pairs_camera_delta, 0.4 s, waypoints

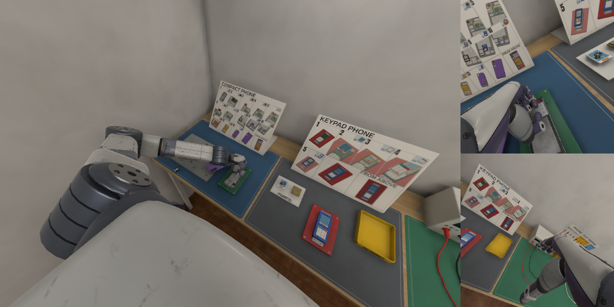R 554 225 168, 0 64 77, 62 -60 50, 96, tips 15 -12 123, 21 106 124, 4 106 125, -13 107 122, -28 104 102. L 54 96 800, 17 75 64, -57 60 -55, 2, tips 18 -34 105, 18 -59 106, 6 -44 74, -10 -40 65, -21 -39 59. Head 39 50. Camera 1540, 0 -64 -77

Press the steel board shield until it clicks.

R: position x=+0 y=+0 z=+0 rotation rx=+0.0 ry=+0.4 rz=+0.5 | L: position x=+0 y=+9 z=+8 rotation rx=+0.4 ry=-0.1 rz=+0.1 grip=+2 thumb thumb_x=+0 thumb_y=+1 thumb_z=+1 index index_x=-1 index_y=-3 index_z=+2 middle middle_x=+0 middle_y=+1 middle_z=+1 ring ring_x=+0 ring_y=+1 ring_z=+0 little little_x=+0 little_y=+0 little_z=+1
